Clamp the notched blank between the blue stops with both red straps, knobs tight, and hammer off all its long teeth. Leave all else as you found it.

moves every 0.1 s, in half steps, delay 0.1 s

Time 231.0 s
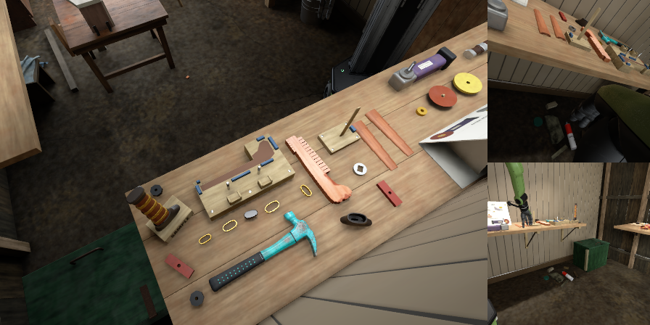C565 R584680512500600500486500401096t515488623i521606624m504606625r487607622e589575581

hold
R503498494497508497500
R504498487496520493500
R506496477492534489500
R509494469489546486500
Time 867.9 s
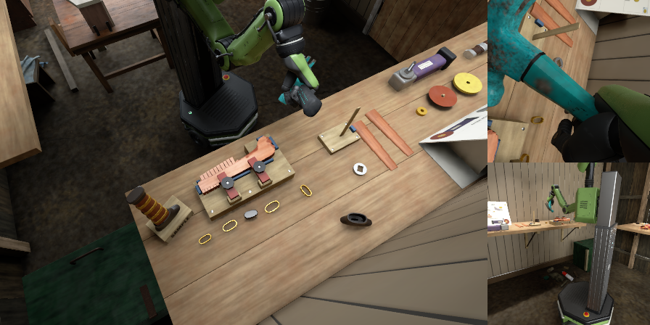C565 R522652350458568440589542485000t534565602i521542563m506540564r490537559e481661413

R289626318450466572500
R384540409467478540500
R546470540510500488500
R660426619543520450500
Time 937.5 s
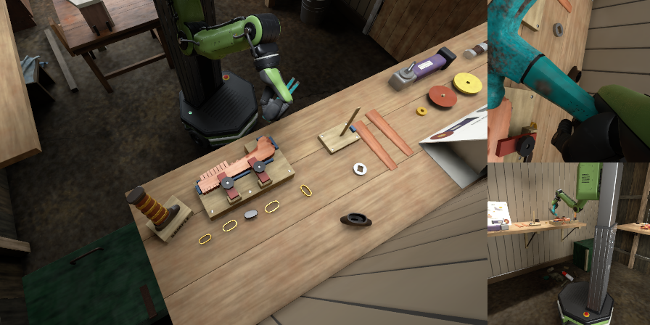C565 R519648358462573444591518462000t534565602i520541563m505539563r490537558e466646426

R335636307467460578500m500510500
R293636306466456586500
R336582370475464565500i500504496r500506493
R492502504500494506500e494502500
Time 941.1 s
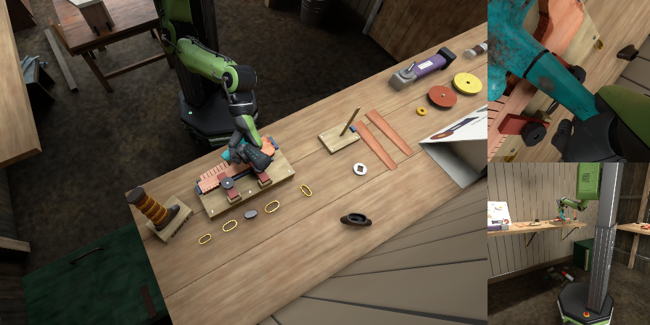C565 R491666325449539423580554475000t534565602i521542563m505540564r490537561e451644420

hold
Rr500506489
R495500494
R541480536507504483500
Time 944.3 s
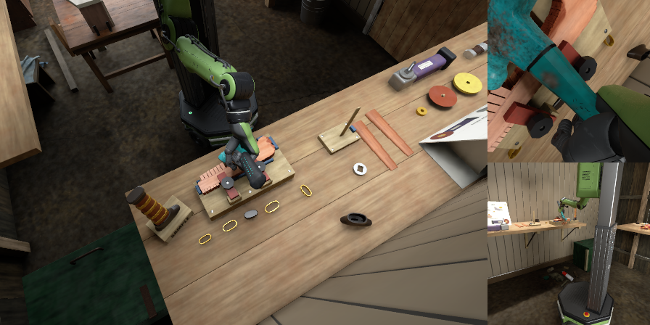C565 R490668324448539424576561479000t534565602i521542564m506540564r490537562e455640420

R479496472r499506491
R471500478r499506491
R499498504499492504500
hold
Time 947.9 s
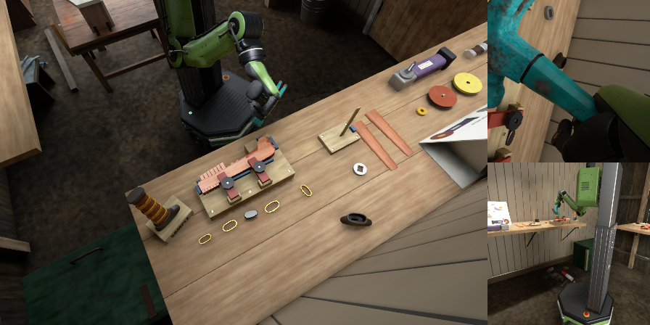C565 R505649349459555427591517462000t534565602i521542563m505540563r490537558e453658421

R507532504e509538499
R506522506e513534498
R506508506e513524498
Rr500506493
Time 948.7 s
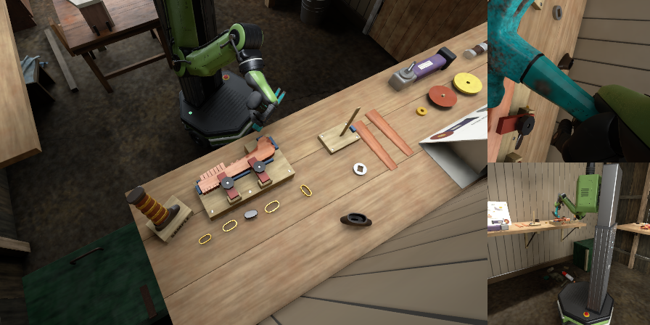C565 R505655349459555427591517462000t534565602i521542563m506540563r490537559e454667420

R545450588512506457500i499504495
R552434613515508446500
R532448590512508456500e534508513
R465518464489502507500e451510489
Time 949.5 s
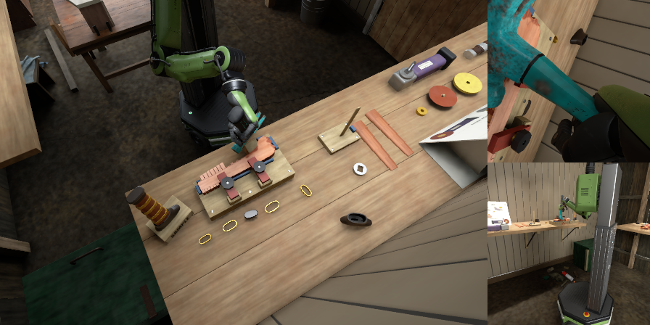C565 R481665328452528417587531461000t534565602i520542563m506540565r490538564e428661419

R574464570514504471500e561536501
R637404622522514438500i501505495r500505493e608534499
R554432588523520474500m499510500e568512492
R472472535517518507500e514494488
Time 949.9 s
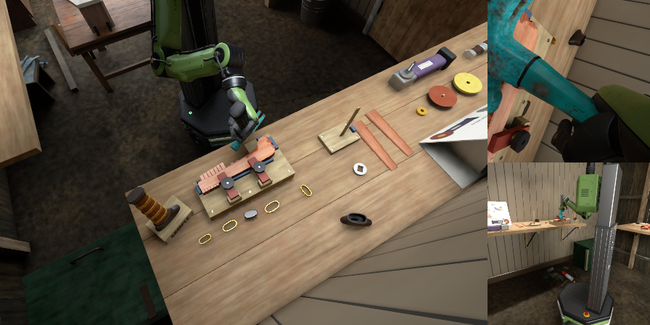C565 R493657343451544424587521456000t534565602i521541563m506540564r491538559e439665419

Ri500505495r499506492e499494491
R488500498
hold
Ri500506495m499510499
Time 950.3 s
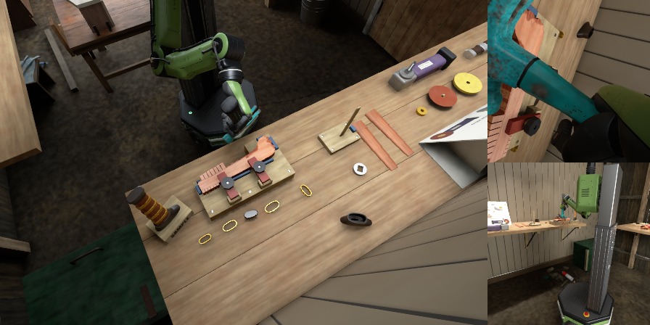C565 R486657343446544428584526453000t534565602i521541563m505540564r490538558e438663418

R536482532505500483500
R584462577513500454500
R626438618519500433500
R633420637521500427500r499506493
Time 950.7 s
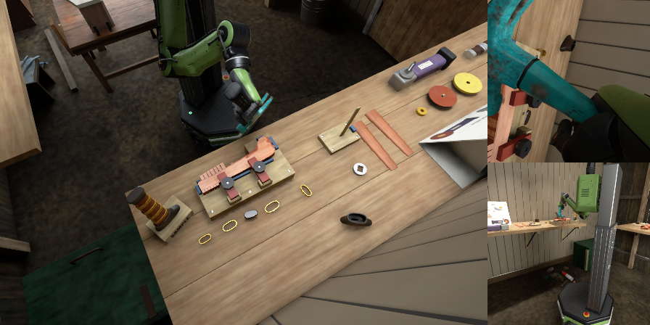C565 R497653353456556430588511454000t534565602i521541563m505540564r490538558e444665419

R568462557507496464500
R457550404482492530500m500510499
R359622291465488583500
R296642273463482602500
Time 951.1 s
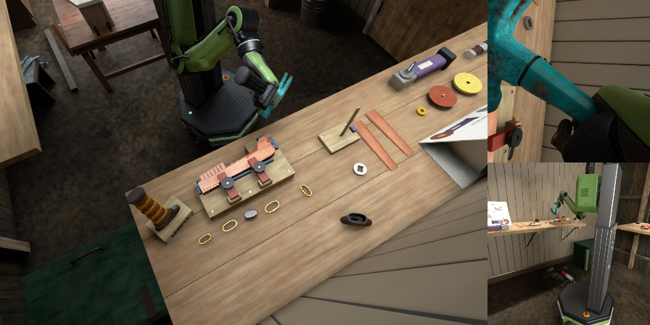C565 R497656344457548424589513457000t534565602i521541563m506540563r490538558e442666419

R329602346474482580500
R495502503499496504500i500506496
R629422609518508443500r499505492
R608414614524518451500
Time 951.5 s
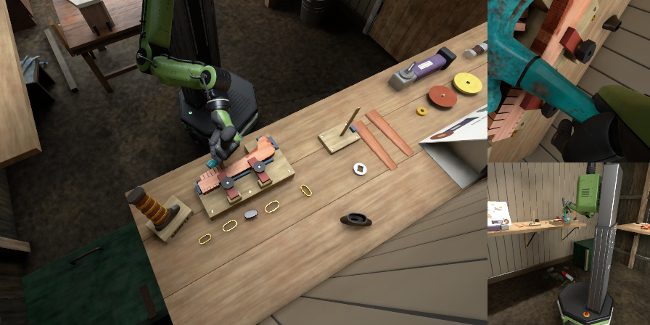C565 R488662336453538420588522459000t534565602i521542563m506540563r490538559e435664419

R506454561521520494500
R459490516513514511500
hold
hold
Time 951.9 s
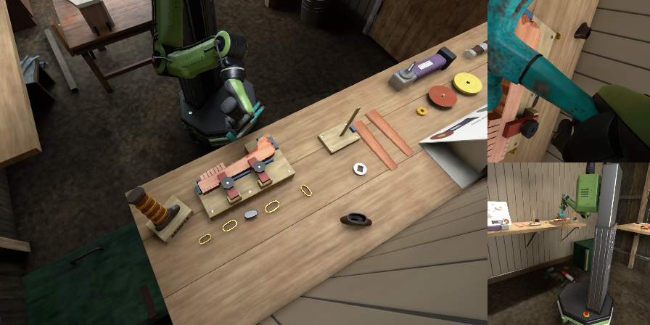C565 R487656343446545429584525452000t534565602i521542563m506540563r490538559e439663418

hold
Rr499506491
hold
R502498501m499510500
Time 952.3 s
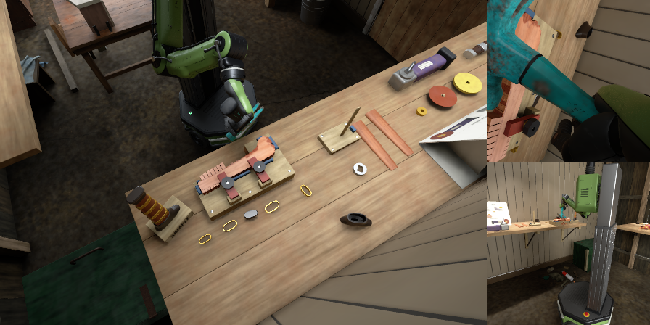C565 R487656343446545429584525452000t534565602i521542563m506540563r490538559e439663418

R504500501
R507498504r500506492
hold
hold
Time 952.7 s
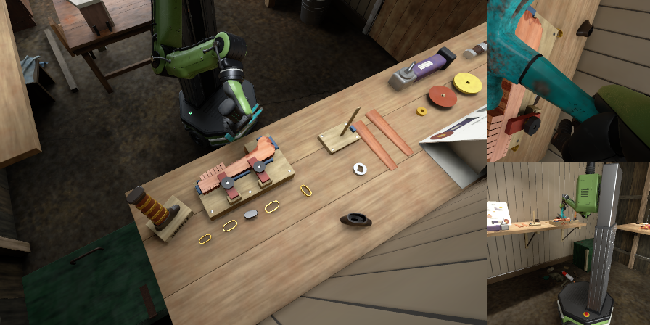C565 R486656343446544429584525452000t534565602i521542563m505540563r490538559e438663418

hold
R568476557510498468500
R623450613518498438500e602532522
R644424647522498425500e635538524
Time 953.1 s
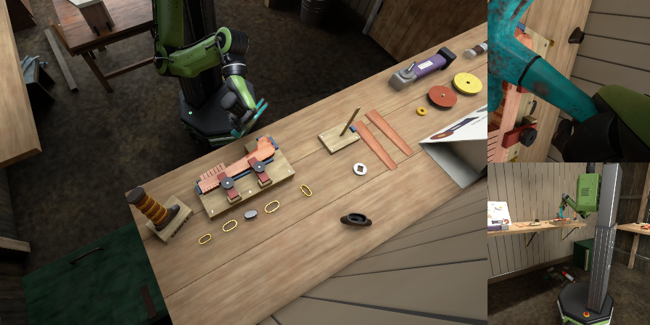C565 R498653353456557431588510453000t534565602i521542563m505540563r490538559e446665420

R615434625520496439500
R519498485495492496500
R410586337470488560500
R327634274462486593500
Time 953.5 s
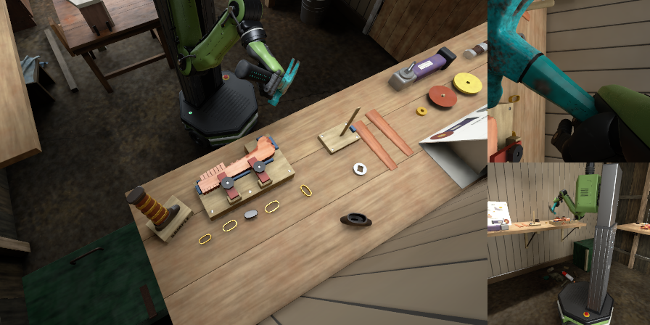C565 R503653352461555426590505457000t534565602i521542563m505540563r490538559e448667420

R290630290466480598500
R397558410484486550500e416478494
R559470559511502478500r499505488e544526501
R641412625523514436500i501507496e611544500
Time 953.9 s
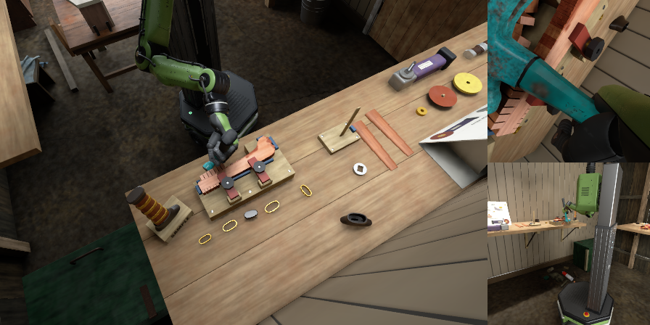C565 R483665332451532419587530460000t534565602i520541563m505540563r490538558e431664419

R569428593524520466500e578514493
R479472539518518502500m500510499e521496488
R458494507511510510500e497494491
Re503498497
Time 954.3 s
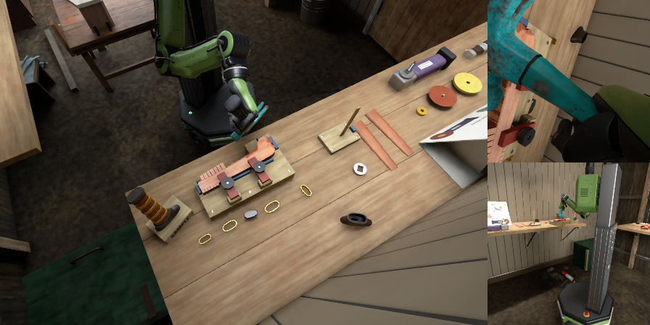C565 R487657344447546429584524452000t534565602i521542563m506540564r490537558e439664418

hold
hold
R562472556508500469500i500506496
R610448602515498442500
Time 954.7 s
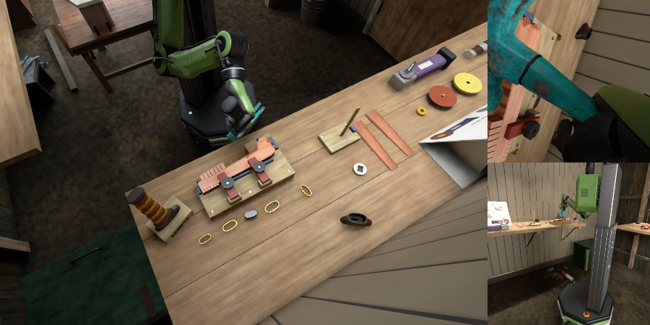C565 R491656347449550430586520452000t534565602i521542563m506540564r490537558e442665418

R633424635519498428500
R610432615516496438500
R516504484493494496500
R406590335470488560500
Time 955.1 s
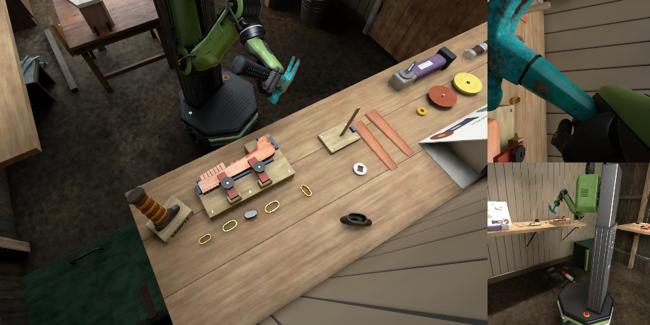C565 R512645367473568432589491455000t534565602i521542563m506540563r490537558e458668422

R319638272462486597500e318474477
R284634290466480600500e325462482
R407556424486488544500e427492491
R582454571512504468500e558526502
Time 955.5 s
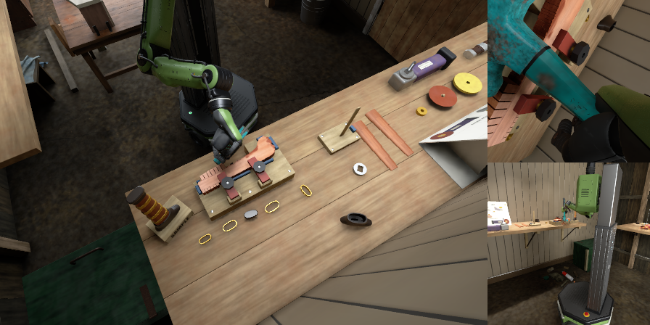C565 R475669326449525417584537460000t534565602i521541563m506540563r490538558e425661419

R644406628522514438500i500507496r499505492e613538500
R557432590523520474500
R474474534517518505500
R463492505m499510499r499506492
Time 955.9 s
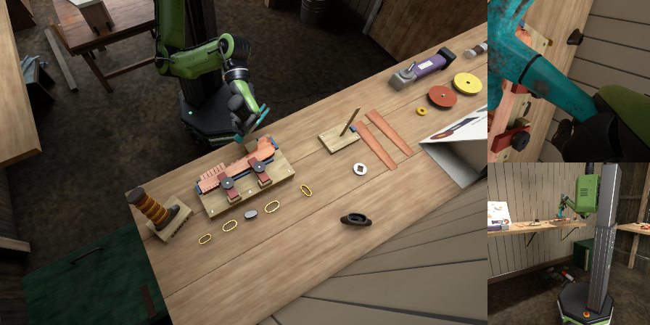C565 R491656344449544427586522454000t534565602i521542563m506540563r490537558e439665418

Re500498500
R507496504503500499500e507508498
R512500508e514518496
R505496504
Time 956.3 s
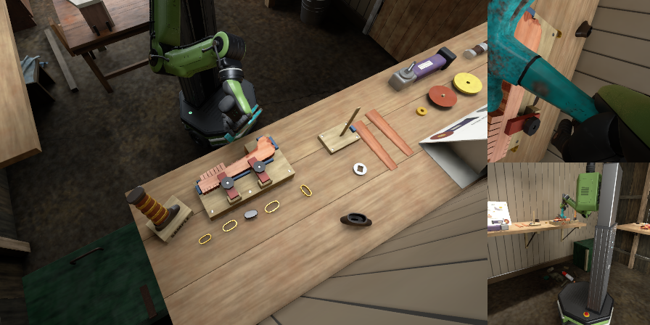C565 R487656344446545428584525452000t534565602i521542563m506540563r490537558e437662418

R501498503
R536486531508500482500i499507496m499510500r499506493
R597464584517502453500
R636438626524504430500
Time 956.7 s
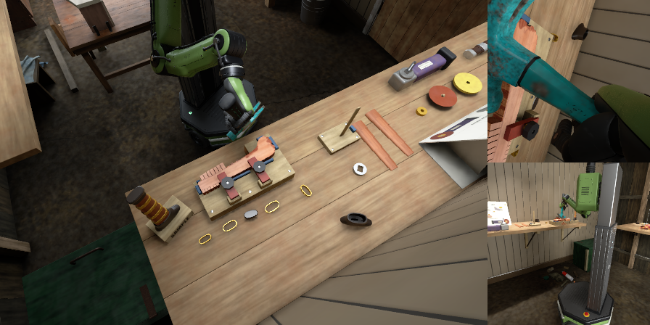C565 R494654350452554431586515452000t534565602i520542563m505540564r490538558e444664419

R639422643529504423500e638516529
R571462561513500460500e572514512
R464550404485492529500
R366614291465484581500i501507496
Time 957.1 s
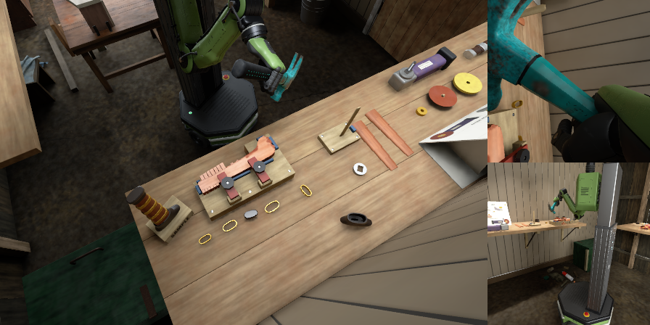C565 R508649358465565433588499453000t534565602i520542563m505540564r490538559e453665421

R303636277464480598500r500506492
R322602340474480582500
R479508487496494511500
R624430605517508447500m500509498
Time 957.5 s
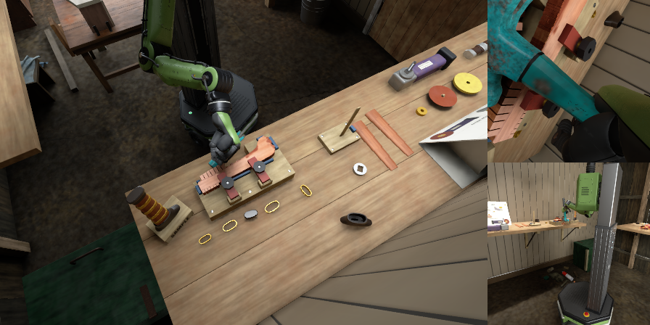C565 R475668326447529420583537458000t534565602i520542563m505540564r490538559e430660418

R621414621524518445500
R517454564521520488500
R459490516514514509500i500506496
R469500498509506505500r499506491
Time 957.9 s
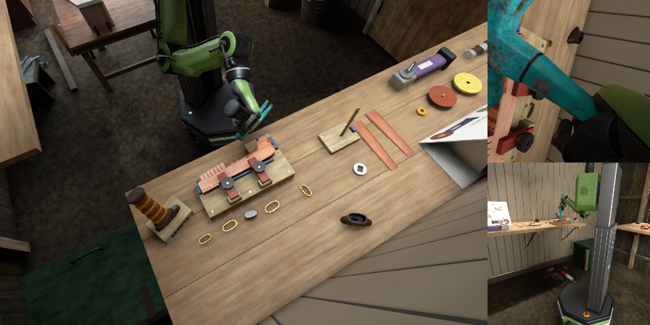C565 R490657344447549431584522451000t534565602i521542563m505540564r490538559e441663418

R497498501
hold
R515492511504500495500
R549478543508500475500
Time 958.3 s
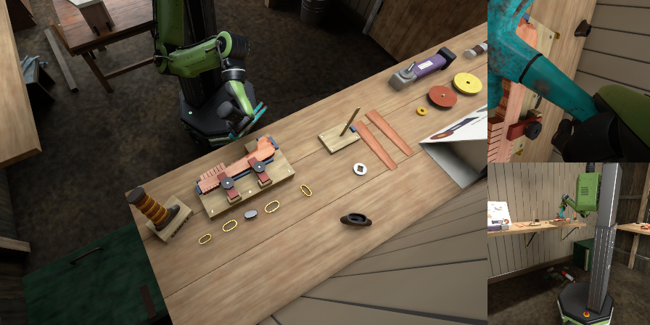C565 R488657344445549433583524450000t534565602i521542563m505540563r490538558e441662418

R600456589511498451500
R630430626514496435500i500506496
R622424629514494435500
R533486515496492486500e512510510
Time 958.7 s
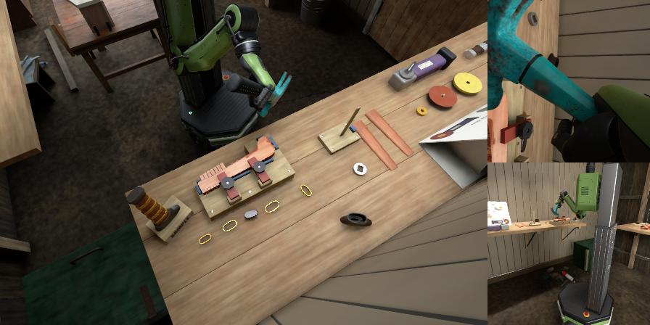C565 R510646365469570436588495452000t534565602i521542563m505540563r490537558e457665423

R423576362473488550500e404502480
R332640278464484593500
R285638280465478602500
R371570391481484559500
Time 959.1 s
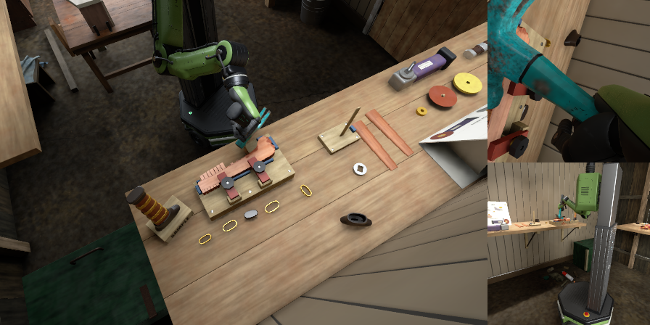C565 R482665329451533419586529459000t534565602i520542563m506540564r490537561e430661419

R544476546509502484500
R642408621520512437500r500505493
R580426599522520463500
R487468542518518502500
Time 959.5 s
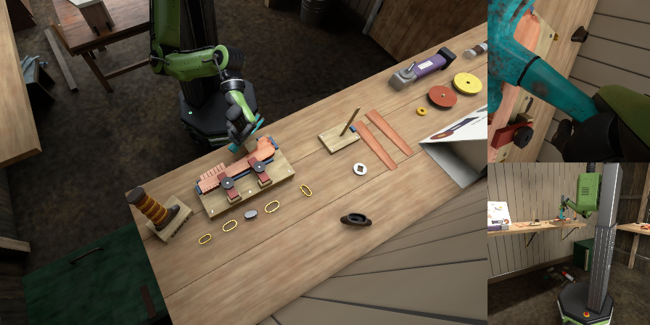C565 R493658341453545424588519457000t534565602i520541563m506540563r490537558e437663419

R462492509512510508500
R483498501r499506493e501498498
Re507508498
Re512518495
